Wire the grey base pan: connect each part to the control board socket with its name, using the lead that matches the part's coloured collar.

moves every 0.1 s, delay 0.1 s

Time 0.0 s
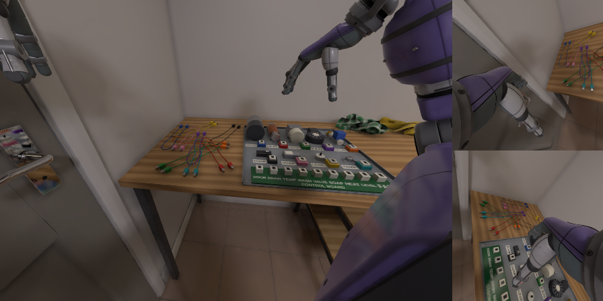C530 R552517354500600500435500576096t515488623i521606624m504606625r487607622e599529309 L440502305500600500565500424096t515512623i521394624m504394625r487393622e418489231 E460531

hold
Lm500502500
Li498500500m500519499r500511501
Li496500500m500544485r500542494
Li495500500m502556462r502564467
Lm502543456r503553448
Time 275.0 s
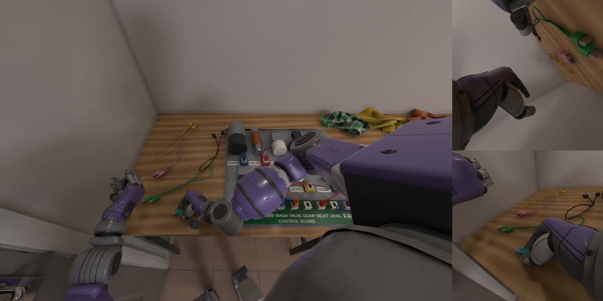C549 R460639299434573482473500596004t516532625i516559626m506544575r490540566e559577316 L420603312435496576424505436013t515473624i515434625m506457574r490460566e438602186 E472550

Rt500506498i501494498m500500498r500500498
Rt501510497i502491496m500500497r500500497
Rt500506498i501495498
Rt500505499i500497499m500500497r500500497
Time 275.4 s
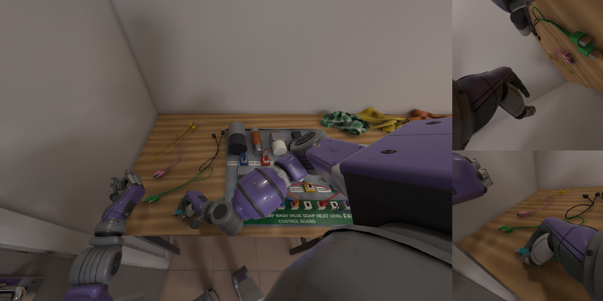C549 R460640299434573482474500596003t516533624i516558625m506544573r490540564e559577316 L420603312435496576424505436013t515473624i515434625m506457574r490460566e438602186 E472550

Rm500500497r500500497
Rt500504499i500496499m500500497
Rm500500497r500501498
R500499500
R501495500
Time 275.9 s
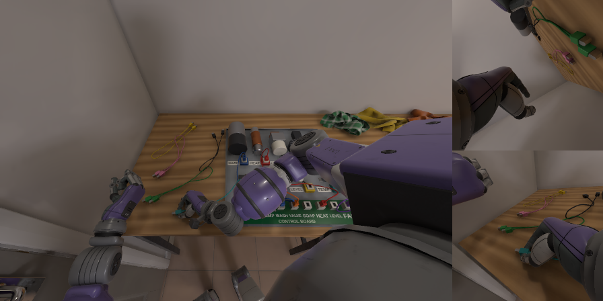C549 R460640299434573482474500596003t516533624i516559625m506544569r490540561e559577316 L420603312435496576424505436013t515473624i515434625m506457574r490460566e438602186 E472550

R503488500
R505478500
R507470503e510483509
R507468518e513475513
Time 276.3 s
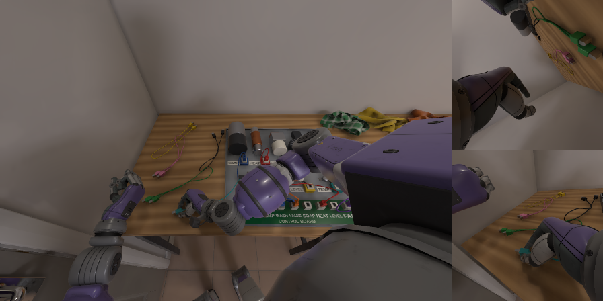C549 R461635298434573482474500596003t515533624i516559625m506544568r490541560e561575317 L420603312435496576424505436013t515473624i515434625m506457574r490460566e438602186 E472550

R506470534e516469514
R510469546e523462513
R516466550498500499500e530456510
R526466550492502496500e535450505
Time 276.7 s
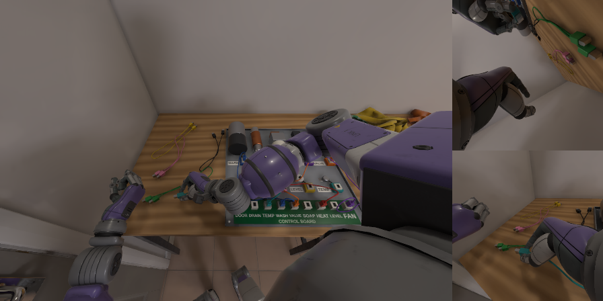C549 R464622310434573482474500596003t516533624i516559625m506544568r490541560e568563322 L420603312435496576424505436013t515473624i515434625m506457574r490460566e438602186 E472550

R534468547485504494500e536446500
R540472540481505492500e534447495
R542478531480506491500t501506498i501494498m500500499r500501499e529454491
R546481526479508489500t501507498i501493498m500500498r500501498
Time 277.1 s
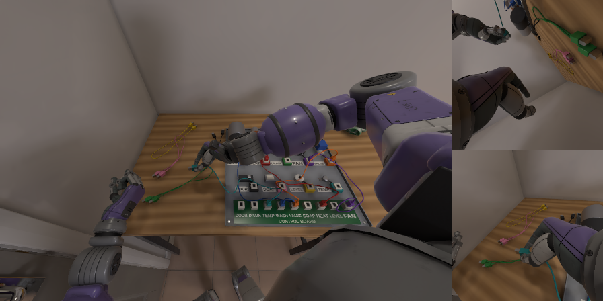C549 R478609329439574472479519596003t516533624i516559625m506544568r490541560e582541322 L420603312435496576424505436013t515473624i515434625m506457574r490460566e438602186 E472550

R552484522477510487500t501508497i502492497m500500497
R556489516476511485500t501509497i502491497m500500497r500501498
R560492511475511483500t501510497i502490496r500501498
R563495506475512481500m500501498
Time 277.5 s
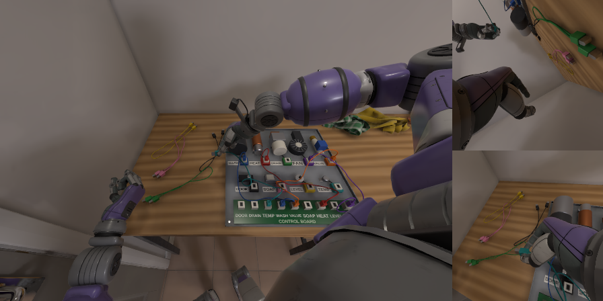C549 R499601338445572457498550587002t516534624i517558625m506544565r490542558e594529315 L420603312435496576424505436013t515473624i515434625m506457574r490460566e438602186 E472550

R563498502476513480500
R566500500477514478500r500500499
R566503497479514476500e507497493
R565505495480514475500
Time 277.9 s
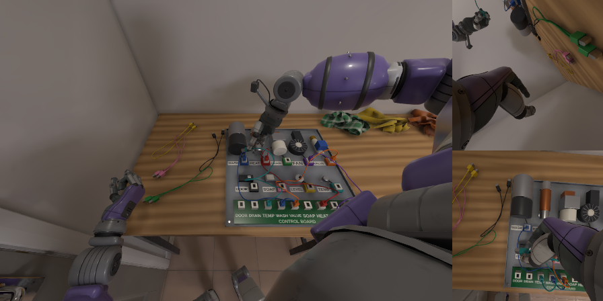C549 R525599339454568443529572563003t516534624i517558625m506545563r490543556e601528309 L420603312436496576424505436013t515473624i515434625m506457574r490460566e438602186 E472550

R565507494482513474500
R565509491484513473500
R565511490485512472500
R565512488486512471500
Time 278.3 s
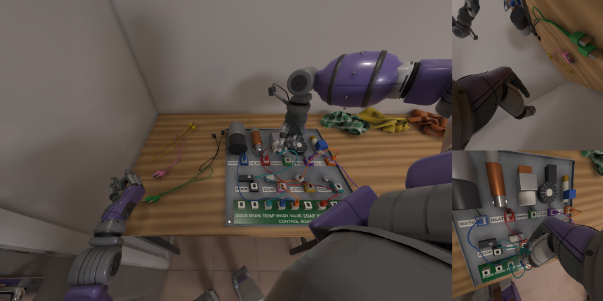C549 R552601337464566435563569535003t516534624i517558625m506545563r490543556e603528306 L420603312435496576424505436013t515473624i515434625m506457574r490460566e438602186 E472550

R562513487488511470500
R562516486490510470500
R561518486491509470500
R560521484492508470500
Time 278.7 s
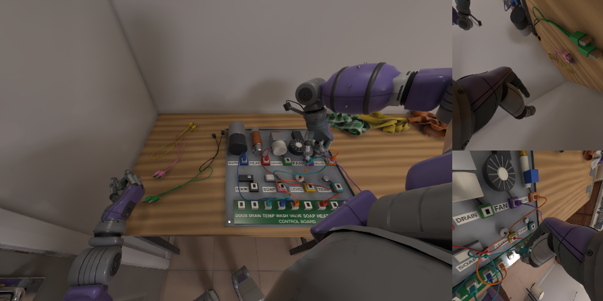C549 R578607331478566428589544512003t516534624i517558625m506545563r490543556e603530306 L420603312435496576424505436013t515473624i515434625m506457574r490460566e438602186 E472550

R557524484493506470500e493512506
R553527484495504475500e493516506
R543529487497502484500
R531528491499500492500
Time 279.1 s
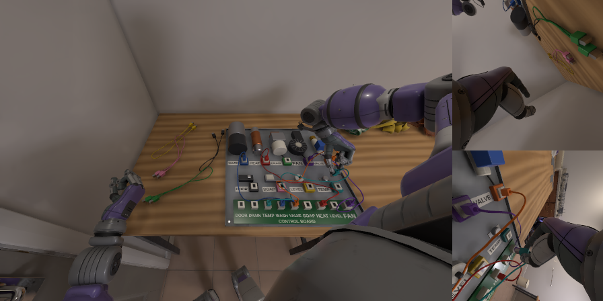C549 R602616325495564423600507499003t516534624i517558625m506545563r490543556e601535308 L420603312435496576424505436013t515473624i515434625m506457574r490460566e438602186 E472550

R518525494
R508517497
R503508499
R500502500t502509498i500492498
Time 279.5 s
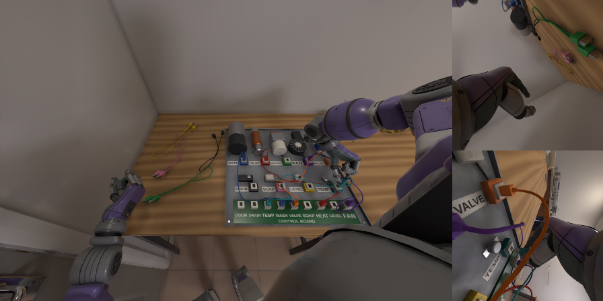C549 R611627322499563422600500499003t516534624i517558625m506545563r490543556e598540310 L420603312435496576424505436013t515473624i515434625m506457574r490460566e438602186 E472550

Rt502505499i500496499
Rt501504499i500497499m500499501r500500501
Rt500503499m500499502r500499502
Rm500499503r500499503
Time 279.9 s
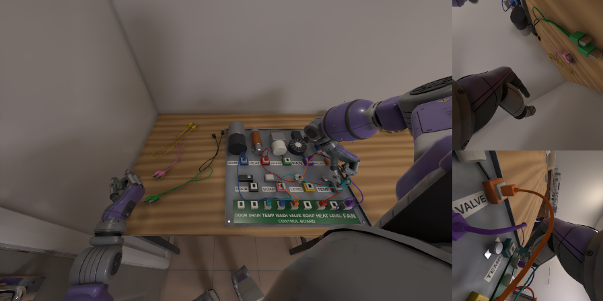C549 R611627322499563423600500499003t517534624i516559625m506545563r490543556e598540311 L420603312435496576424505436013t515473624i515434625m506457574r490460566e438602186 E472550

hold
hold
hold
R501502501500499503500
R501504502501497505500
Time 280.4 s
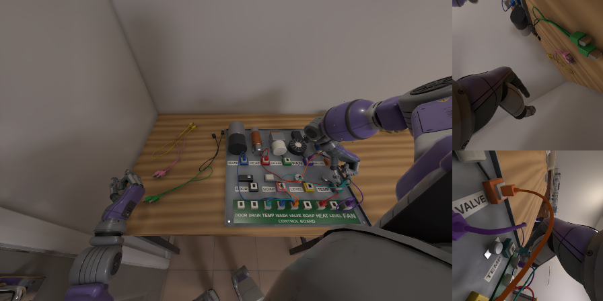C549 R611627322499563423600500499003t517533624i516559625m506544566r490542559e598540311 L420603312435496576424505436013t515473624i515434625m506457574r490460566e438602186 E472550

R501505501
R500505500500499502500
R500504500500501501500
R500504501
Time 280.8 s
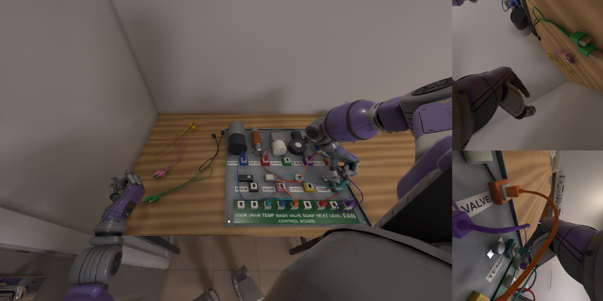C549 R611629323498564423600505502003t517533624i516559625m506544566r490542559e598540310 L420603312435496576424505436013t515473624i515434625m506457574r490460566e438602186 E472550

R501503501500501500500
R500502500500501500500t500504499i501495499m500500501
Rt500506499i501494499m500501500
R500500499t500507498i501492498m500501499r500500499
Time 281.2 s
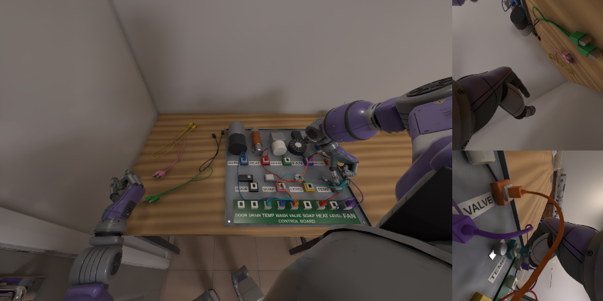C549 R611630323497564423600506500003t516534624i516559625m506544566r490542559e598541311 L420603312435496576424505436013t515473624i515434625m506457574r490460566e438602186 E472550

Rt501509498i502490497m500501498r500501498
R500502500500502500500t501513496i502486495m500500498
R500504500500504500500t501508498i501490497m500500498r500501498
R499505500500505500500t501510497i501489496
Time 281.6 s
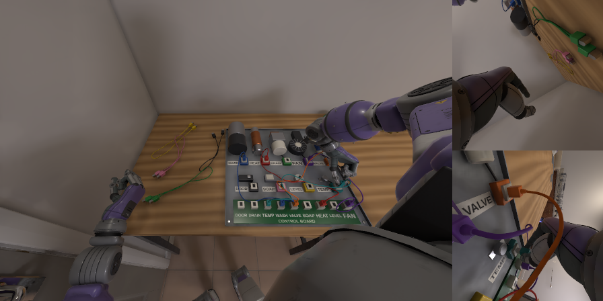C549 R611630323496564423600506499002t516534624i516559625m506545565r490543557e598541311 L420603312435496576424505436013t515473624i515434625m506457574r490460566e438602186 E472550

R498506500500504500500t502511496i502487495
R498507500t503513496i502486495m500500499
R498507499i503485495
Rt504513496
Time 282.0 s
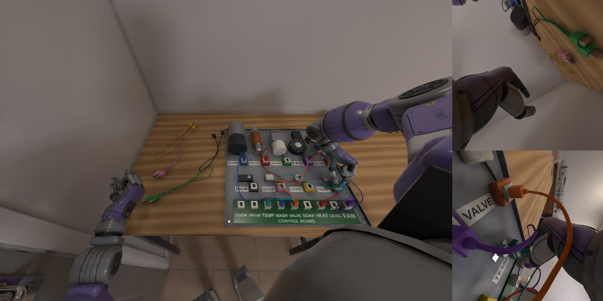C549 R611632323492563423600505494002t514535624i516559625m507545563r490543556e596542312 L420603312435496576424505436013t515473624i515434625m506457574r490460566e438602186 E472550

hold
hold
R500501500t505519493i503478491
R501499500t504516495i502482493
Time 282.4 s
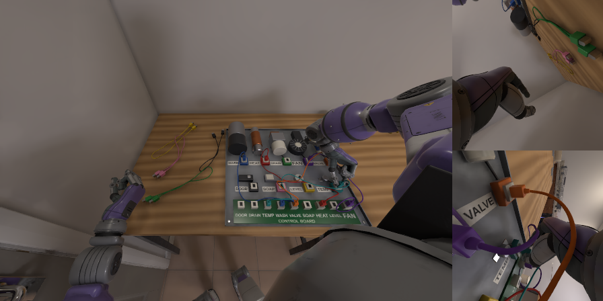C549 R611632323492563423600505494002t514535623i516559626m507545563r490543556e596543312 L420603312435496576424505436013t515473624i515434625m506457574r490460566e438602186 E472550

R501499500t501506498i501494498
R501499500500501500500t499500500i500501500
Rt499499500i500502500
Rt499498500i500502500
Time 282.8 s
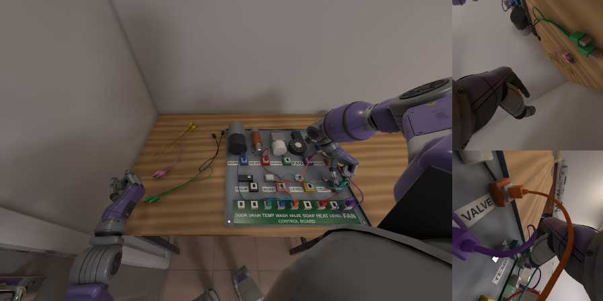C549 R611631323491564423600505493004t514533624i516560626m507545563r490543556e596542312 L420603312435496576424505436013t515473624i515434625m506457574r490460566e438602186 E472550

Rt500498500i500503500
Rt500498499i500503500
hold
Rt501499500i500502500m500500502r500498504
Rt501499501m500499507r500499505
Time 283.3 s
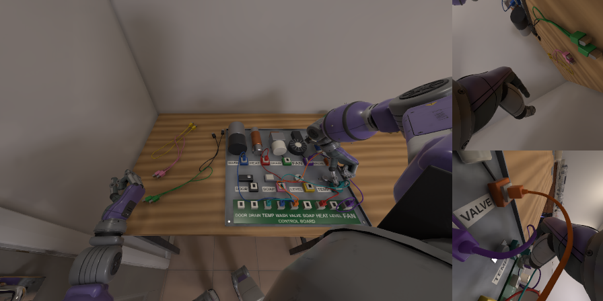C549 R611631323491564423600505493008t514531623i516563626m507545563r490543556e596542312 L420603312435496576424505436013t515473624i515434625m506457574r490460566e438602186 E472550

R500499500500499500500t501499501i499501500m500499505r500499505
R499493500500495500500i499500500m500497506r500499506
R499487499500491500500m500498504
R499487499r500499504
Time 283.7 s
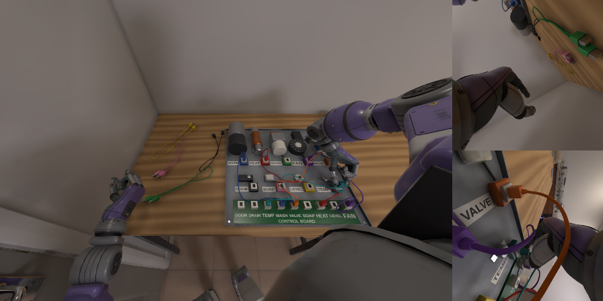C549 R611630323494564423600505496009t515530624i515565626m507543569r490541562e597541311 L420603312435496576424505436013t515473624i515434625m506457574r490460566e438602186 E472550

R500491499500497500500m500500502
R500496500m500501502
hold
hold
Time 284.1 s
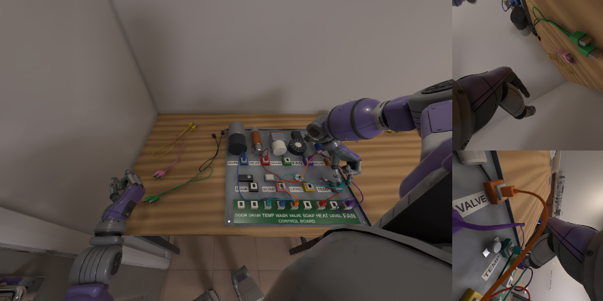C549 R611626322499564423600505503008t515530624i515565626m507542572r490540566e600539309 L420603312435496576424505436013t515473624i515434625m506457574r490460566e438602186 E472550

Rt500504500i501494500m499501502
hold
Rt500504500i501494500
Rt500504500i500495500
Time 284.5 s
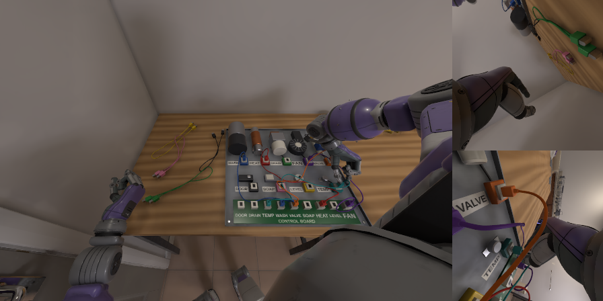C549 R611626322499564423600505502003t515533624i516560626m506543574r490540566e600539309 L420603312435496576424505436013t515473624i515434625m506457574r490460566e438602186 E472550

Rt500504500
Rt500501500
Rt500506498i501492497m500500499r500500499
Rt500502500i500500499r500500501
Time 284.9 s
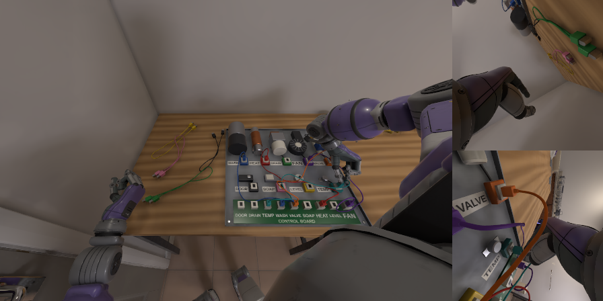C549 R611626322499564423600505502000t515536624i516556626m506543575r490540566e600539309 L420603312435496576424505436013t515473624i515434625m506457574r490460566e438602186 E472550

R499501500i500501500r500500501
R498505500t500502499i500496499r500500501
R498508501t501509497i502489497m500500498r500500497
R498509501t502514495i503483494m501500497
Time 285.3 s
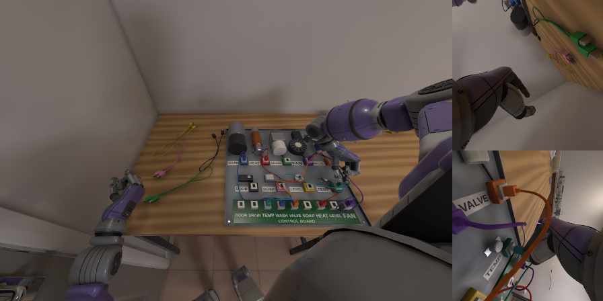C549 R611627322499563423600505502000t515537624i516556626m506543574r490540567e600539309 L420603312435496576424505436013t515473624i515434625m506457574r490460566e438602186 E472550

R497510501t502512496i503485495m501500497
R496512501t501510497i502487495m500500497r500500497
R497511500t501508497i502488496m500500497r500500497
Rt502505499i502490497m500500497
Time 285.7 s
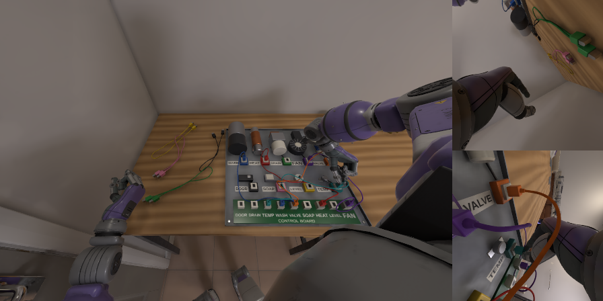C549 R611629323499563422600504502000t514539623i516556626m506543570r490540562e598541311 L420603312435496576424505436013t515473624i515434625m506457574r490460566e438602187 E472550

Rt501503499i501492498m500500497r500500497
Rt501502500i501493498m500500497r500501498
Rt501502500i501493498m500501499
R498504500t502501500i501494498r500501500
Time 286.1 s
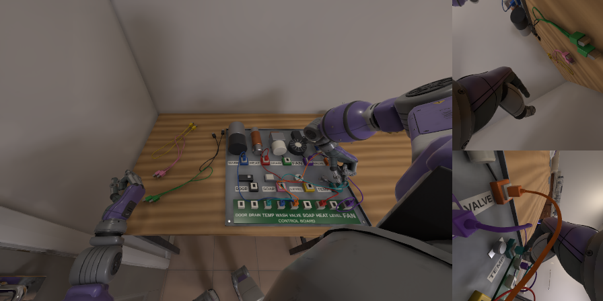C549 R611629323500563422600503502000t513538624i516558626m506544566r490541559e598541311 L420604312435496576424505436013t515473624i515434625m506457574r490460566e438602187 E472550

R501495499t502496500i500498498m500500502r500500503
R502490499t504491501i500504499m500501504r500499506
R501492499t502490500i500507499m500499507
R501495502i499509500r500499504
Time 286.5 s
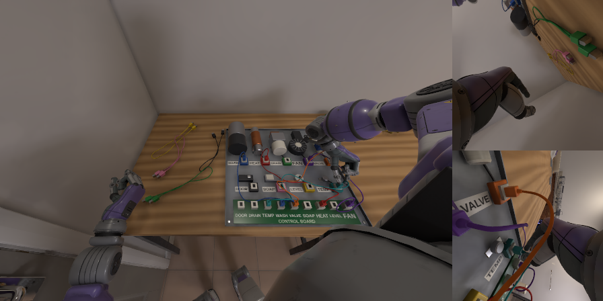C549 R611627323499564423600505503004t515533624i516560625m507544569r490541563e599540309 L420603312435496576424505436013t515473624i515434625m506457574r490460566e438602186 E472550

R500493505r500500502
R500486510
R500477515
R501472514
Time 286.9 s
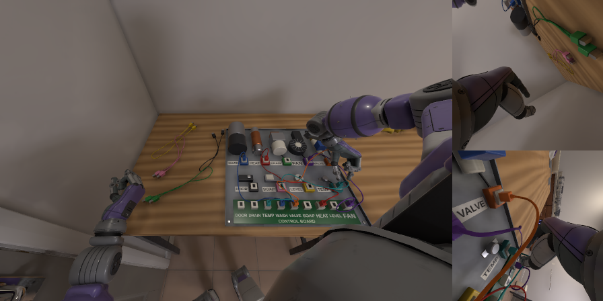C549 R611623325498564423600505502013t515527624i515566625m507543574r490540566e600539309 L420603312435496576424505436013t515473624i515434625m506457574r490460566e438602186 E472550

R501469508
R500469501
R500468500
R500476500
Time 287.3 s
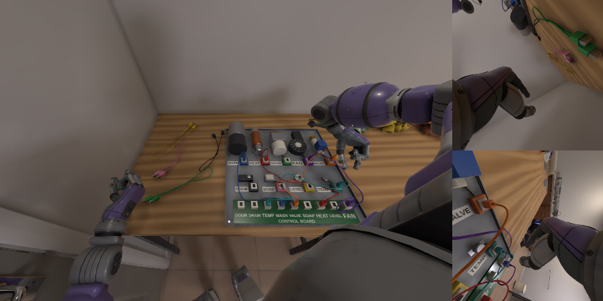C549 R611610328498564423600505502013t515527624i515566625m507543574r490540566e603535306 L420603312435496576424505436013t515473624i515434625m506457574r490460566e438602186 E472550

R500488500
R500497500
hold
hold
R499501500
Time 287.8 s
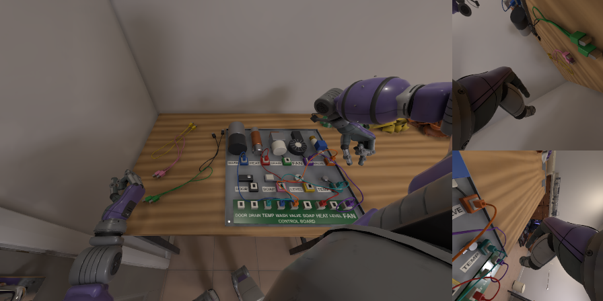C549 R611605328498564423600505502013t515527624i515566625m507543574r490540566e606534303 L420603312435496576424505436013t515473624i515434625m506457574r490460566e438602186 E472550

R496502503501500502500
R491504508502498505500
R484507515504496509500
R476510521506494512500
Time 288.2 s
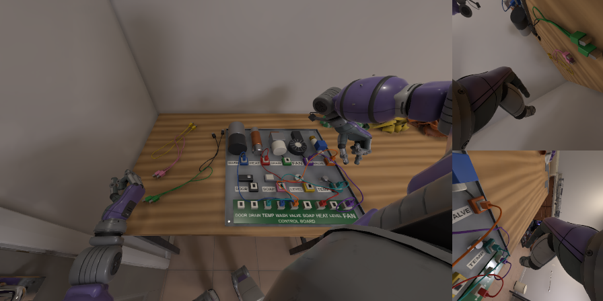C549 R608606331497565424599510505013t515527624i515566625m507543574r490540566e605534304 L420603312435496576424505436013t515473624i515434625m506457574r490460566e438602186 E472550

R468512526508492516500
R458513531509490520500
R447514535510488524500
R434514538511486527500e486507514
